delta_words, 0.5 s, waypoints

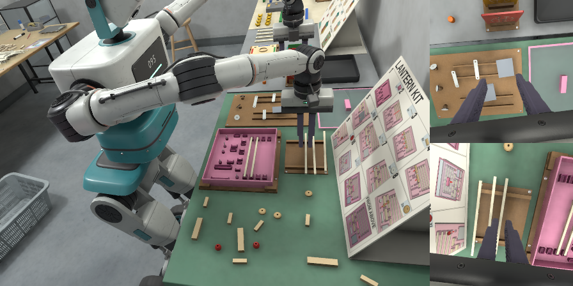R 169 596 696, 0 100 0, -98 0 22, 14. L 196 523 1012, 0 100 0, 99 0 -14, 58. Base. Camera 647, -10 62 78, 99 16 0

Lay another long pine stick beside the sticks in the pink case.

R right 1 down 29 near 1 tipaway 0 L right 0 B500500500
